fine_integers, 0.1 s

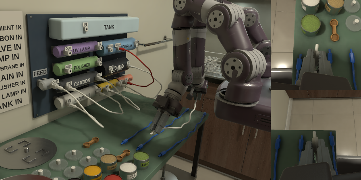R 302 -192 963, 9 -65 -76, -98 -18 4, 11. L 305 252 959, 11 62 -78, 99 -17 1, 11. Base. Camera -69 1041 1398, 49 -81 -32, -85 -53 6
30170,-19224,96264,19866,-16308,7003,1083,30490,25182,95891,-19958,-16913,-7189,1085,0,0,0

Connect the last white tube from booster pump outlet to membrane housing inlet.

33384,-19712,99526,21227,-14453,7266,10,33647,23234,98081,-21450,-15364,-7766,34,-20,7,3
